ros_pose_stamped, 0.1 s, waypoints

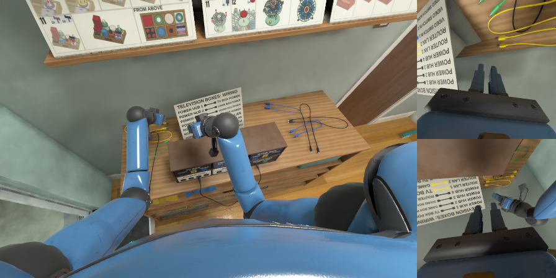R 491 -20 331, 56 38 -73, -39 90 17, 22. L 678 135 185, 53 -25 -81, 42 91 0, 15. Base. Camera 98 -12 875, 52 -9 -85, -17 -99 0
right_pose: {position: {x: 0.4909, y: -0.0204, z: 0.3310}, orientation: {x: -0.159, y: 0.917, z: 0.151, w: 0.334}}
right_gripper: {position: 0.0217}
left_pose: {position: {x: 0.6783, y: 0.1350, z: 0.1853}, orientation: {x: 0.203, y: 0.929, z: -0.066, w: 0.301}}
left_gripper: {position: 0.0154}
base: {forward: 0.0000, left: 0.0000, turn_left: 0.000}

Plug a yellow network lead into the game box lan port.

right_pose: {position: {x: 0.4903, y: -0.0203, z: 0.3236}, orientation: {x: -0.161, y: 0.917, z: 0.150, w: 0.334}}
left_pose: {position: {x: 0.6782, y: 0.1351, z: 0.1785}, orientation: {x: 0.203, y: 0.930, z: -0.066, w: 0.299}}
left_gripper: {position: 0.0153}
base: {forward: -0.0001, left: 0.0001, turn_left: 0.000}
